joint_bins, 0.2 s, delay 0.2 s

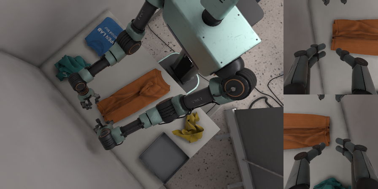R joints 36 -9 58 16 -85 5, 639 -77 155, 13 40 -91, 99 -4 12, 26, tips 0 -22 146, 12 21 147, -12 20 147. L joints 42 -9 49 15 -84 1, 649 60 155, 8 -36 -93, -99 4 -10, 26, tips 0 22 145, 12 -21 146, -12 -20 147. Torso joints 868. Base. Camera 438 133 1322, -6 -9 -99, -84 54 0

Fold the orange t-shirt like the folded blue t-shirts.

128 128 125 128 131 127 53 128 128 128 128 128 128 128 128 128 129 128 125 128 131 127 53 128 128 128 128 128 128 128 128 128 113 128 128 128
